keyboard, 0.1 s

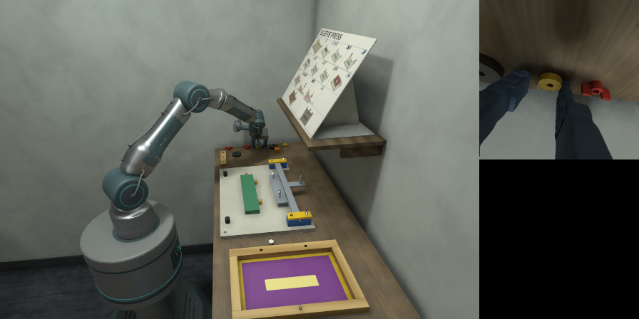R 50 671 1396, -1 80 60, -99 -8 8, 40. Base. Camera 1491, -3 48 88, 100 6 0

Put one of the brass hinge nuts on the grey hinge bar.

> x17
